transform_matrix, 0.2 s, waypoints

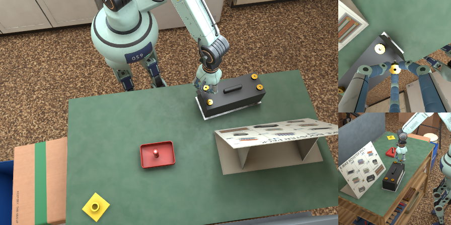R 470 128 149, 0 0 -100, -100 -4 0, 19, tips 0 -17 146, 16 9 146, -15 9 146. Base. Camera 850 -241 1097, -35 18 -92, 51 86 -3
matrix: 0.044 -0.999 0.002 0.470 -0.999 -0.044 0.002 0.128 -0.002 -0.002 -1.000 0.149; gripper: 0.019; thumb: 0.000 -0.017 0.146; index: 0.016 0.009 0.146; middle: -0.015 0.009 0.146
base: 0.000 0.000 0.000

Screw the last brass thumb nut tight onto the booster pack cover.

matrix: 0.043 -0.999 0.002 0.471 -0.999 -0.043 0.002 0.128 -0.002 -0.002 -1.000 0.136; gripper: 0.004; thumb: 0.000 -0.007 0.142; index: 0.002 0.000 0.138; middle: -0.002 0.003 0.139
